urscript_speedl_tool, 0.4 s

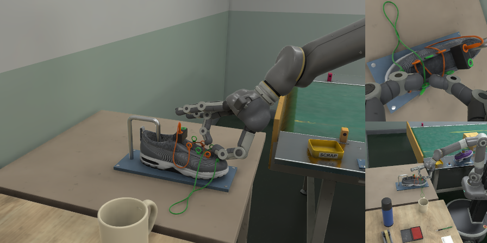R 73 370 752, -68 73 -2, -57 -51 64, 8, tips 0 -17 158, 30 115 165, 0 14 161, -30 116 165. Camera 452, 0 37 93, 100 -1 0

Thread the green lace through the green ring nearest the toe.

speedl(in_tool([0.002, 0.004, -0.016, 0.04, 0.04, -0.01]), a=5)
rq_move(241)
set_thumb([0.000, 0.000, 0.000])
set_index([0.000, 0.008, -0.006])
set_middle([0.000, 0.000, 0.000])
set_ring([0.000, 0.003, -0.006])
